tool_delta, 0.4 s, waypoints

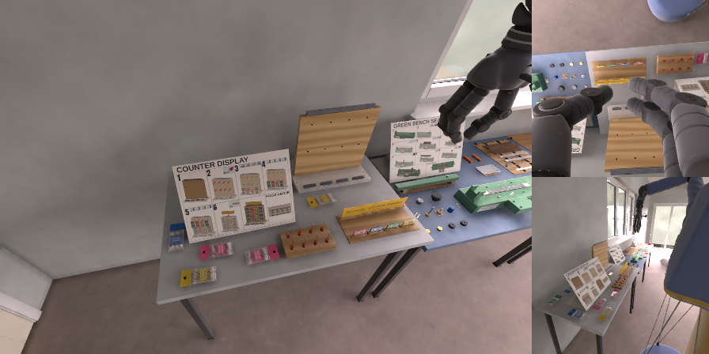R 455 315 468, 0 100 0, -100 0 -8, 19, tips 0 -21 177, 15 20 178, -15 20 178. Base. Camera 1597, 0 70 71, 100 0 0

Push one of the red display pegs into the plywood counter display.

R499500500500500500501t500500500i500500500m500500500 B545581458
